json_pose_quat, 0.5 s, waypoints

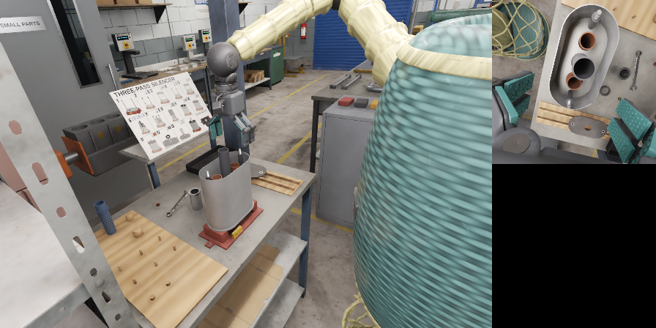R 548 -256 299, 0 0 -100, 96 -27 0, 111. Base. Camera 240 414 627, 32 -81 -49, -94 -33 -7
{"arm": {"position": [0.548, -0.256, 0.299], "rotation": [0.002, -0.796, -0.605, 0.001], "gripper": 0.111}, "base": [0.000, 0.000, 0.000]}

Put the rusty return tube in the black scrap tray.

{"arm": {"position": [0.549, -0.255, 0.210], "rotation": [0.003, -0.796, -0.606, 0.002], "gripper": 0.039}}
